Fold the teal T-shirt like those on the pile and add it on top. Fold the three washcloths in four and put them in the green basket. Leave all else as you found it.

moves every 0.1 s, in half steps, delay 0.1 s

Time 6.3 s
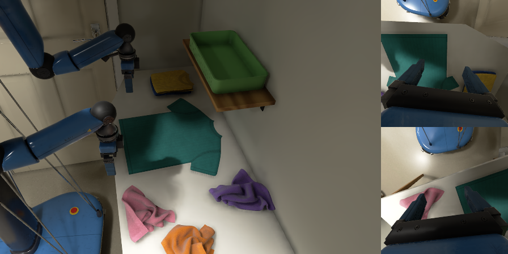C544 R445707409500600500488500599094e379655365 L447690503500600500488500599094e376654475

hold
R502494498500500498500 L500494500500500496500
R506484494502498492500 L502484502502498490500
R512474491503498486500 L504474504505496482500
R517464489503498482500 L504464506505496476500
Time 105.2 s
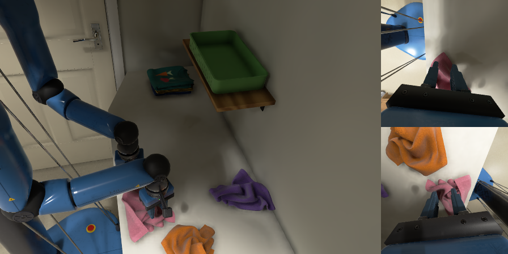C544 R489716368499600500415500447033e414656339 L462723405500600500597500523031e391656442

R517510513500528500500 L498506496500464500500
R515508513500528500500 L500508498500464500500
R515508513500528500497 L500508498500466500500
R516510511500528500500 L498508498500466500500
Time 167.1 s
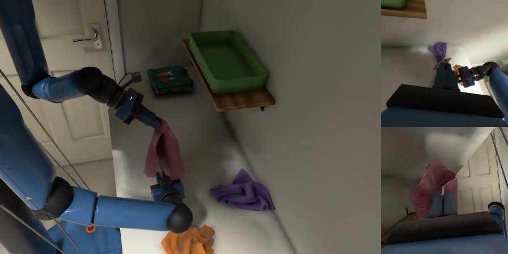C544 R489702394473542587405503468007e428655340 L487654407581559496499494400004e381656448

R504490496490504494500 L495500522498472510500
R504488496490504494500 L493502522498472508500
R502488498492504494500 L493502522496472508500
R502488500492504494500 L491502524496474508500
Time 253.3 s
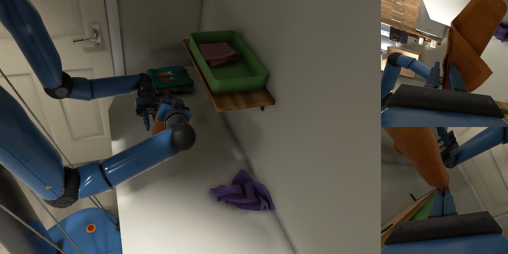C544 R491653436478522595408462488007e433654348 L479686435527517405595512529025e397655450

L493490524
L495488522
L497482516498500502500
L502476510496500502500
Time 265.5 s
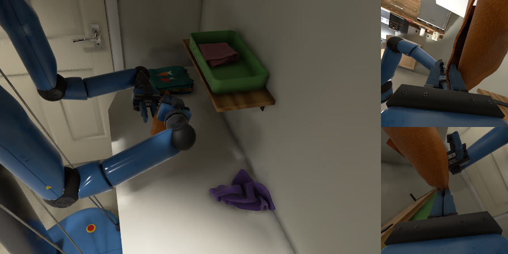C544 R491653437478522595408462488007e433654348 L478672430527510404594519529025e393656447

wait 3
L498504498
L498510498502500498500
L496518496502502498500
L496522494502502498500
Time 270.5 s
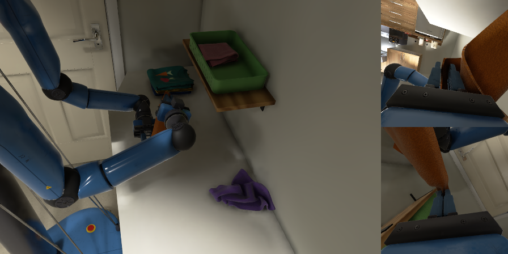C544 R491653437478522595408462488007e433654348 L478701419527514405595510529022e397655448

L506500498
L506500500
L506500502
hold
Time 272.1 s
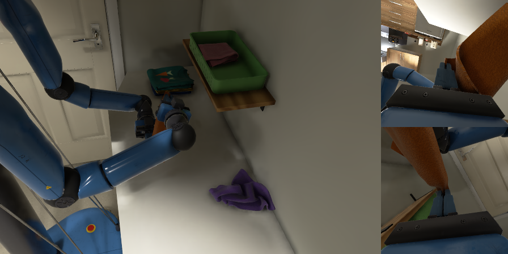C544 R491653437478522595408462488007e433654348 L480701419527514405595510529003e399655448

hold
hold
hold
hold
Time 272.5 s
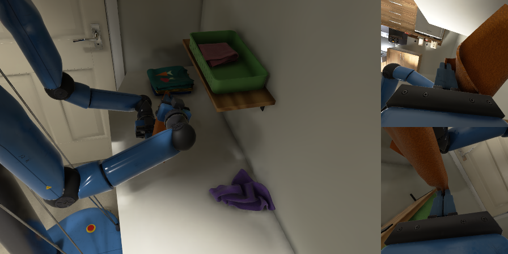C544 R491653437478522595408462488007e433654348 L480701419527514405595510529003e399655448

hold
hold
hold
hold
hold
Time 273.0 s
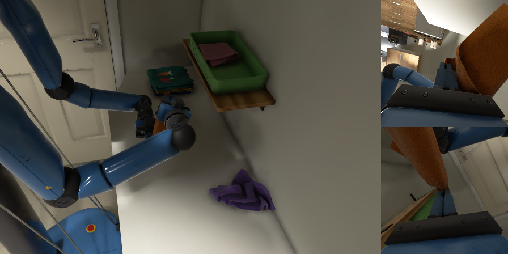C544 R491653437478522595408462488007e433654348 L480701419527514405595510529003e399655448

hold
hold
hold
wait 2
R498500498498506500500 L498500504
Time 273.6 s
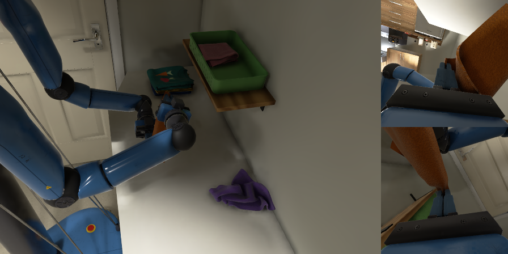C544 R491653437478522595408462488007e433654348 L480701419527514405595510529003e399655448

R498500496496512500500 L496500510502500498500
R496500492492518502500 L493500516504498496500
R496500490490524502500 L493498518506496496500
R496500490490526502500 L491498520506496496500
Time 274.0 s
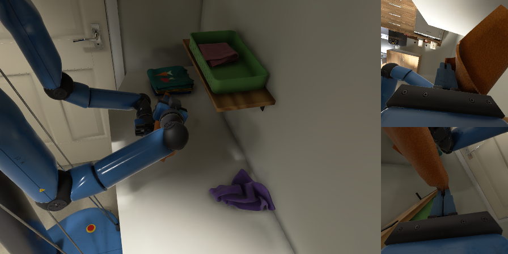C544 R491653435491528596408461502007e426655345 L479701422529516406595507530003e397655448

R496500490490526502500 L491500522506496496500
R497500488488526501500 L493500520506498496500
R499502488488528501500 L493498520506498496500
R499502488490528502500 L493498520506496496500
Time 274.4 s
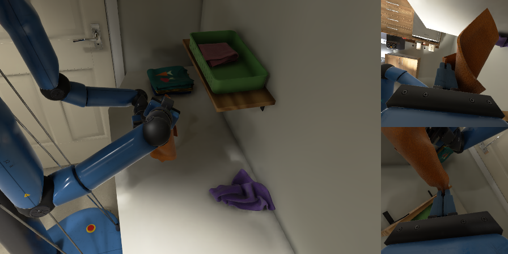C544 R490653432510536593411462525006e418656341 L477701427531520407594503533003e394656448

R497500488490526502500 L493498518506496494500
R497500486492526504500 L493498516506496496500
R497500486494526506500 L495498516508496498500
R499498486496526510500 L495498516510496498500
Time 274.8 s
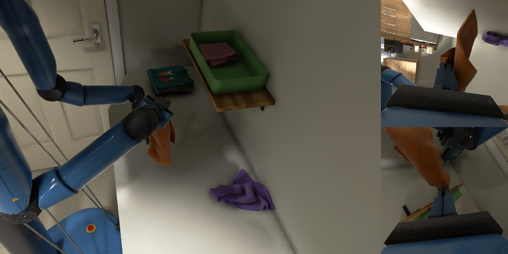C544 R490653429527542586419461544006e412656337 L476701431535524409593499536003e392656446

R499500488497524514500 L497496514512494501500
R497500488497524514500 L497496512512494501500
R497500486497526514500 L495496512512494501500
R497500486497526514500 L495494512512494501500
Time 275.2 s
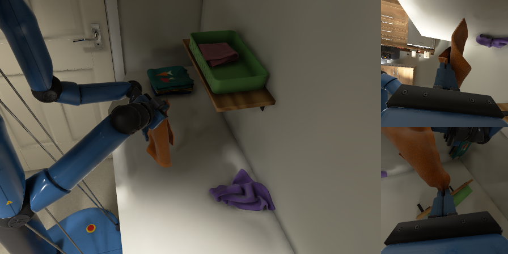C544 R489653427539548579434455560006e409655334 L475700434538533414592496539003e388656444

R497502486499524514490 L495494512512494501500
R497502486499524514500 L497494512512494501500
R499502486497524514500 L498494510512496501500
R499500484497526514500 L498492510512496501500
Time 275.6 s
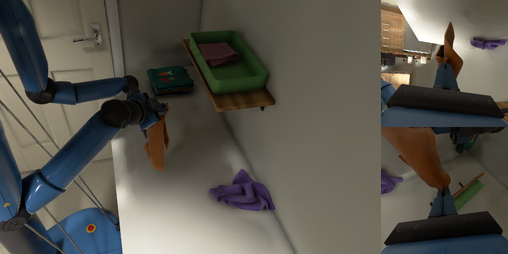C544 R489654423547553570451450571005e408655332 L474699436541541419590493542003e385656442

R499502484497526514500 L498490510512494503500
R497502486501524514500 L498490510514494503500
R497500486503524516500 L496490510516496501500
R497502484503524516500 L496490510516496501500
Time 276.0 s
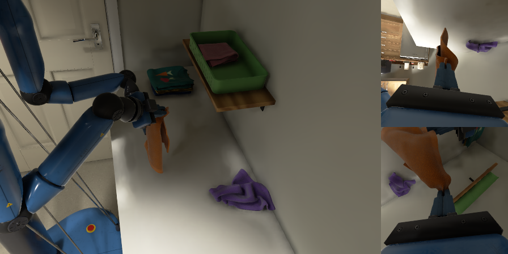C544 R488654420554559561472445578005e409655331 L473697439544550425589489545003e381656440

R497502484503524516500 L498490508516496501500
R499502484503526516500 L498488508518498501500
R499502484503524514500 L498488510518498501500
R497504484503524514500 L496488510518496501500
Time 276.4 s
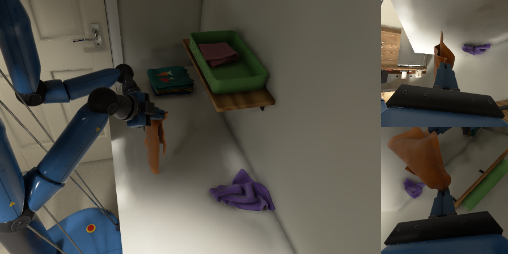C544 R488655416557564552493441580005e410655331 L473694441545560433588484545003e378655438

R497504484503524516500 L496486508516496501500
R497504484505524516500 L496484508516496501500
R497506484505524514500 L498484508518496501500
R497506484503524514500 L498486508518496501500
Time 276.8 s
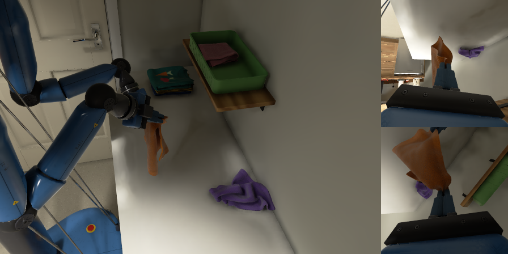C544 R487656413558569544515438577005e411655332 L472691443546568443587479545003e375655437

R497506482503524516500 L496484506518498501500
R495508482503526516500 L496482506520498503500
R495510482503526514500 L494480508520498503500
R495512480503524514500 L494478508520498501500
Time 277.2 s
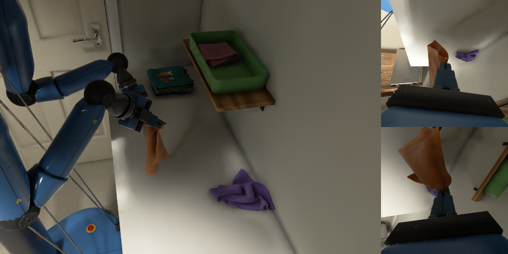C544 R486658409557574534536439571005e412656333 L471687444546577455586474543003e373655437

R495514480505524514500 L494478506522498501500
R495516480503524514500 L494478504524498503500
R493518480503524514500 L494480504522498503500
R493518482503526516500 L496480504522498501500
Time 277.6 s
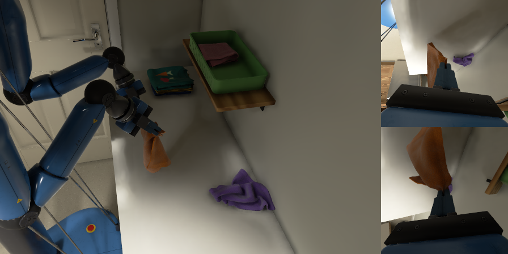C544 R485661404555579526555442561005e412656333 L469682445545584470586469540003e370654438

R495520482503526516500 L496480502522498501500
R495522484503524514500 L494478502524498503500
R493526484505524514500 L494478500524498503500
R491530482505526514500 L496478498524500501500
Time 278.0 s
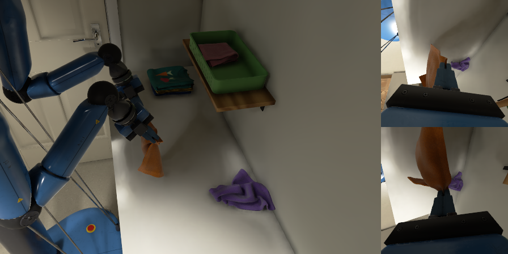C544 R483666400550585519571448547004e412656334 L468678446543589486586463535003e369654441

R491532482503526514500 L498478498526500501500
R493536484503524514500 L498478496528500503500
R493536486505522514500 L498480496526500503500
R495528488503520512500 L498484496520500503500
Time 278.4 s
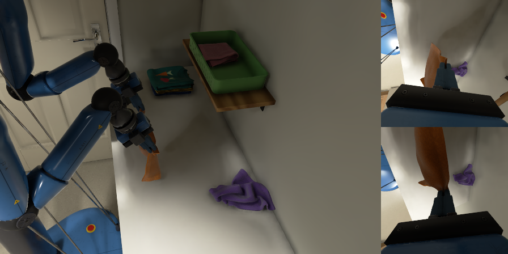C544 R482674397543589513584455531004e411656333 L468673445542591505587459527003e371655444

R496518492502514508500 L498488498514500503500
R498510496502508504500 L498494498508500500500
hold
L500498500
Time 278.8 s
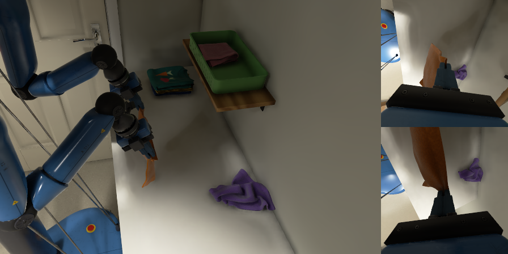C544 R481677395541591511587458524004e410655332 L467672445541591511587458525003e373655445

hold
L500500500
hold
hold
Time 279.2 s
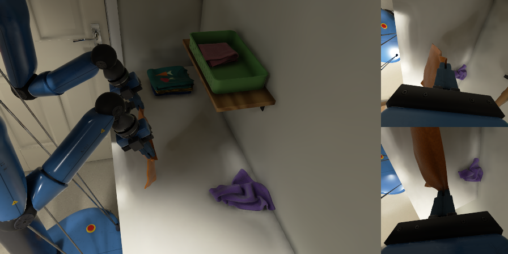C544 R481677395541591511587458524004e410655332 L467672445541591511587458525003e373655445

hold
hold
hold
hold
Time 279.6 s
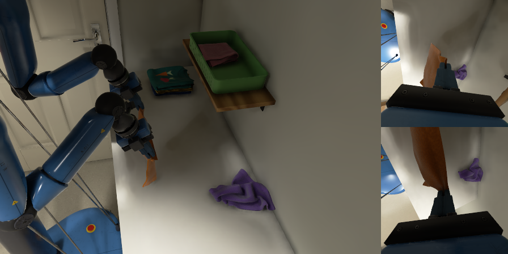C544 R481677395541591511587458524004e410655332 L467672445541591511587458525003e373655445

hold
hold
hold
hold
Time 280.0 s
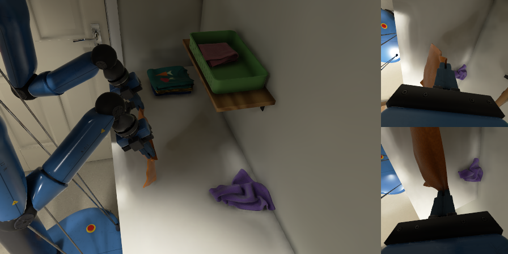C544 R481677395541591511587458524004e410655332 L467672445541591511587458525003e373655445

hold
hold
hold
hold
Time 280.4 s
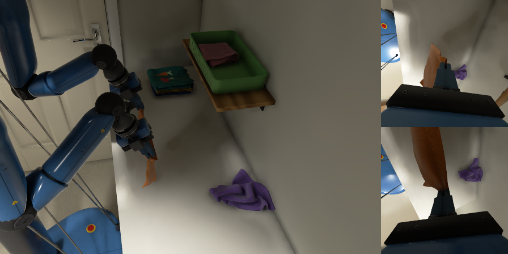C544 R481677395541591511587458524004e410655332 L467672445541591511587458525003e373655445

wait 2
R490506496500500504500 L492502496502500504500
R480512491498500506500 L480504489504500508500
R471516485498500510500 L471504483503498512500
R463522480497500514500 L463506478503498516500
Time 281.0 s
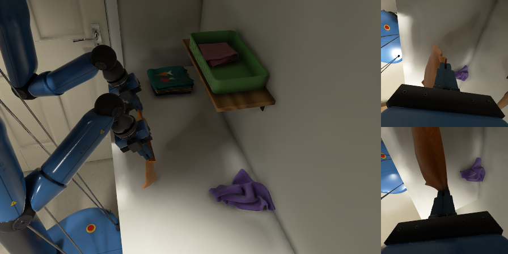C544 R478679394538592510588461525004e409655330 L465672443537592512589461524003e373655446

R459524478495500516500 L461508476505500518500
R459524478495500516500 L461510476505498518500
R463530482497500516500 L467514480503498516500
R469536487495502514500 L475520485503498516500
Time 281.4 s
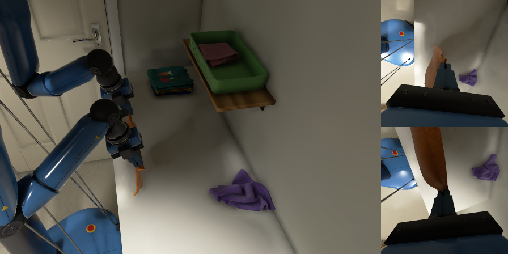C544 R470684390527596508592472526004e405654326 L456674438525596516593472525003e373655448

R482540493496500510500 L488528491503498514500
R496542498498500508500 L504532498504500508500
R510538502 L518532503502500504500
R520532507 L530530507
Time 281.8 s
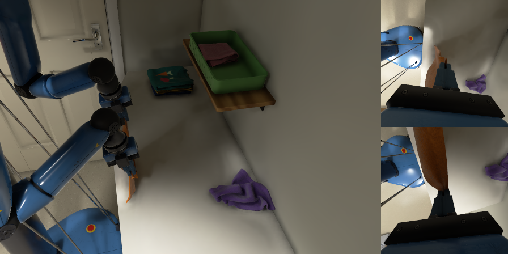C544 R467693388520598505594479526004e405654326 L455681437517597519595479525003e376655448

R526526509 L537528512
R530524509 L539526512
R528522507 L538526510
R528522507 L538526510
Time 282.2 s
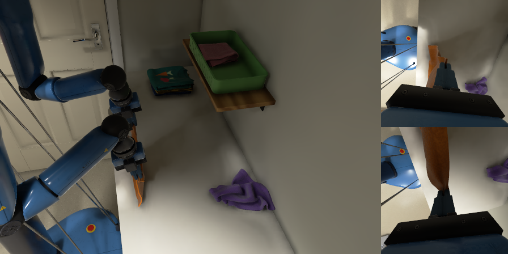C544 R472700390520598505594479526004e407655330 L463687439516597519595479525003e381656445

R526522507500500502500 L536526510500500502500
R526522507 L536528510
R526522507500500502500 L536528510500500502500
R524522507 L536528510
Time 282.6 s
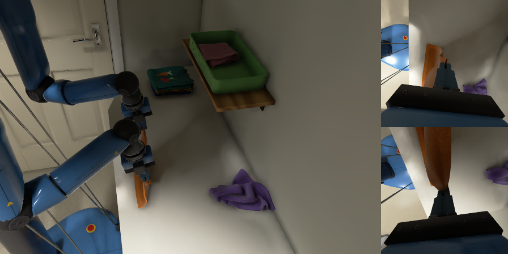C544 R478705392519598505594480526004e410656334 L471693441515597519595481525003e387656444

R526520507500500502500 L536528510500500502500
R526522507 L536528510
R526522507500500502500 L536526510500500502500
R524522507 L534528510
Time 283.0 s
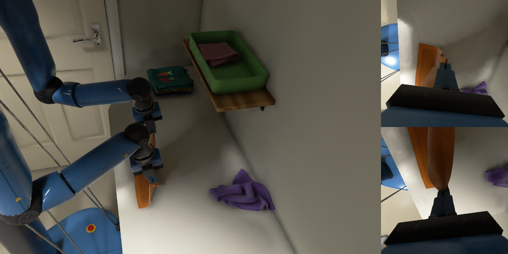C544 R484710393518598505595482526004e414656338 L479700443513597519595482525003e394656443

R524522507498500502500 L534530510498500502500
R526524507 L532530509
R526522507500500502500 L532532509498500500500
R524522507 L532532509498500500500
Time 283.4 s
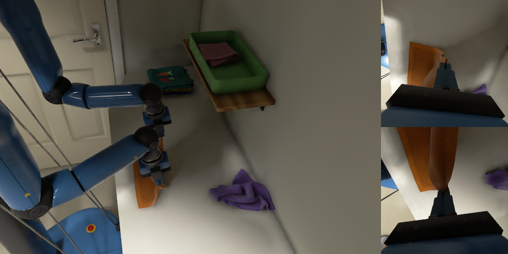C544 R490715395516599504595483527004e419656342 L487707446512598518595483526003e401655443

R526524507500500502500 L532532509496500502500
R526524507 L532532509
R526522507500500502500 L532532509
R526522507 L532532507498502502500
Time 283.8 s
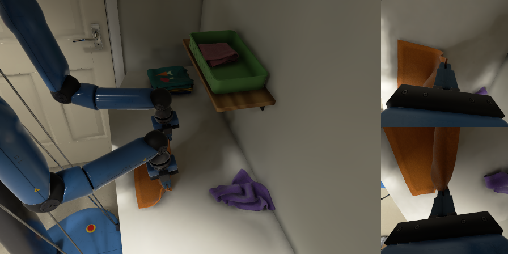C544 R496721397515599504595484527004e425656346 L494715448511598516595485526003e409654443

R526524507500500502500 L532532507
R526522507500500504500 L532532509498500500500
R526522507 L532532509496500502500
R526522507498500502500 L532532507496500504500
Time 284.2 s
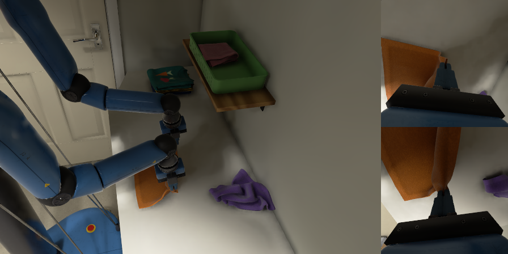C544 R502727399513599504595487527004e431654350 L502723450510599513596487526003e418651443

R528522507498500504500 L532532507
R528522507 L530534509496500502500
R528522507500500504500 L530534509496500504500
R526520507500500504500 L530530507496500504500
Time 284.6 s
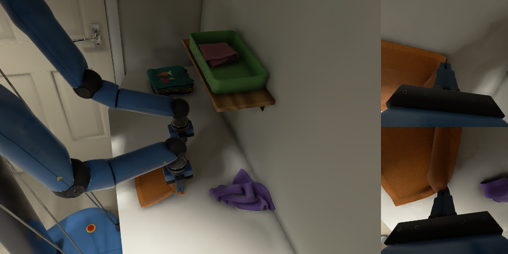C544 R508731400510599503596489527004e439652355 L508730452508599511596489526003e429646444

R522516507 L526524507
R516510505498500502500 L516518505
R508504502 L506508502
hold
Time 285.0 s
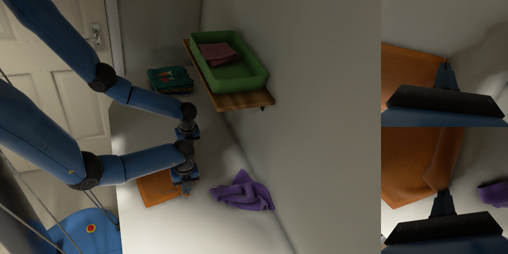C544 R512735401508600502596491527004e444650358 L513735453507599510596491526003e437641445

hold
hold
hold
L502500500498500502500
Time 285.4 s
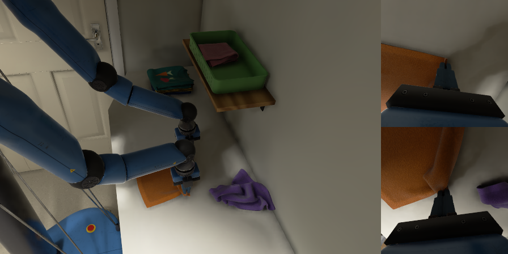C544 R512735401509600502596491527004e444650358 L513735453507599510596491526003e437641445

R500500500500500500526
R498500498502500500500
hold
R498498500 L498498498
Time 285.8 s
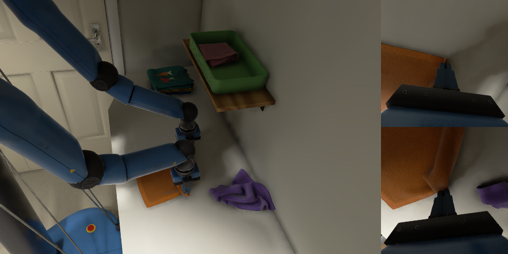C544 R512735401509600503596491527004e444650358 L513735453506599509596492526003e438641445

R500494500
R500490500
R500486500500500502500
R500482500498500504500
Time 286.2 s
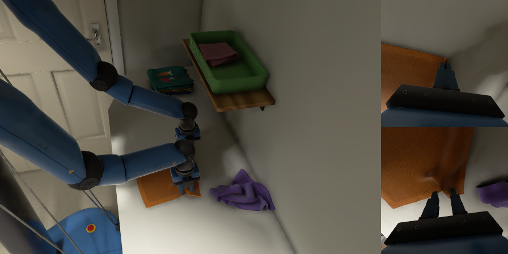C544 R512733401508600503596491527030e443650358 L513735453506599509596492526003e438641445

R504476500498500504500
R508472500498500504500
R510472500500500504500
R516474501500500504500
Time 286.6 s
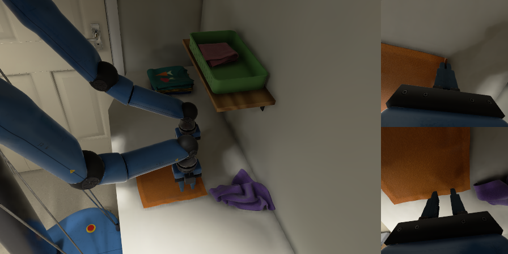C544 R513728401505600502596494527030e445650358 L513735453506599509596492526003e438641445

R520480503498500504500
R518486503498500506500
R514492503
hold
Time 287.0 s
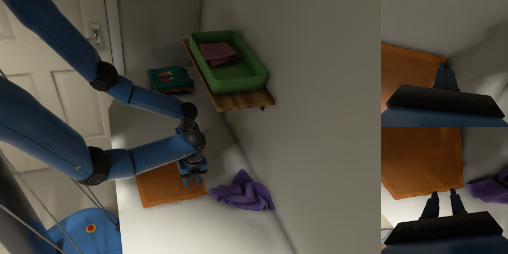C544 R517724402502600501596498527030e450647360 L513735453506599509596492526003e438641445

R500498500
hold
hold
R500502500 L500498500
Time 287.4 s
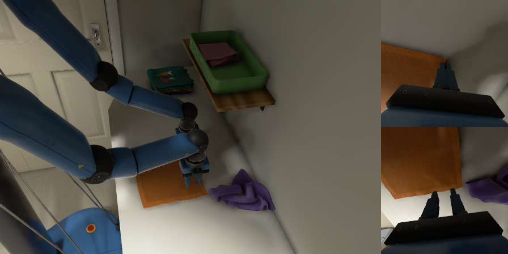C544 R517724402502600501596498527030e450647360 L513735453506599509596492526003e438641445

R500510500e502510500 Le492516500
R500520500e500520500 Le486532499
R500526500e500528500 Le482540499
R500528500e500530500 Le484542499
